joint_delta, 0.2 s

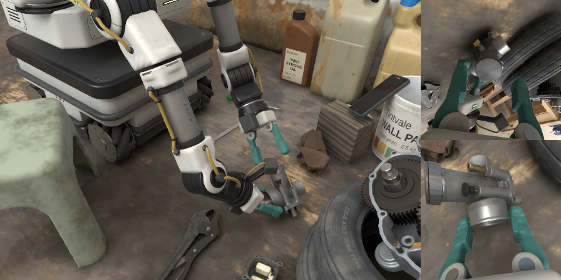R joints 2 96 -2 55 -91 -44 -143, 572 -79 39, 35 66 -67, 89 -45 3, 47. L joints -34 75 -13 96 -4 -39 -42, 530 -8 105, 70 -29 -66, 72 24 65, 57. Torso joints 43. Camera 795 -548 600, -50 61 -61, 78 63 -1

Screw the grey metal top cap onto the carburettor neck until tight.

R501500500501500500499491 L487415494618493467498500
